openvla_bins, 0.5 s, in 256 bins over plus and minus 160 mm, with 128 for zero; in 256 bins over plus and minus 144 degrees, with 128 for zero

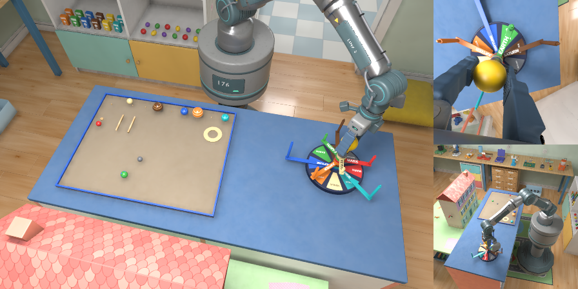R 439 -11 1026, 1 55 83, 75 -55 36, 51. Base. Camera 1009, -1 -56 -83

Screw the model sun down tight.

132 138 121 128 146 155 131 128 128 128
